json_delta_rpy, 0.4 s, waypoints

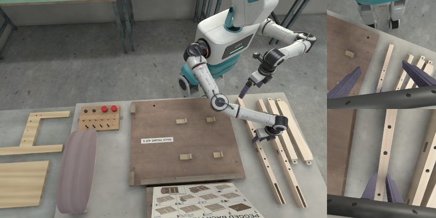R 597 -110 842, 0 0 -100, 40 92 0, 25. L 368 -56 1054, 0 0 -100, 0 100 0, 128. Base. Camera 599 -781 1911, -40 25 -88, 54 84 0

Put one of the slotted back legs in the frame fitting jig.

{"right": {"position": {"x": -3.2, "y": 15.6, "z": 145.7}, "rotation": {"roll": 8.8, "pitch": -6.4, "yaw": -24.7}, "grip": 0.00}, "base": {"forward": 0.0, "left": -0.1, "turn_left": 0.0}}
